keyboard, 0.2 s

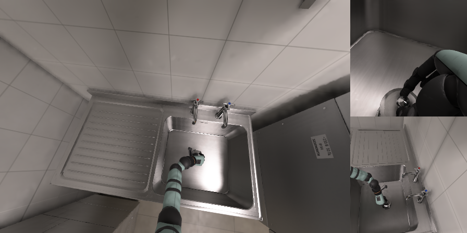R 184 982 77, 4 93 38, 97 5 -22, 6, tips 15 31 124, 22 60 125, 5 45 62, -12 43 55, -28 40 51. Base. Camera 1054, 0 92 38, 100 0 0

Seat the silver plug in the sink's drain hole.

> f6 s2 x6
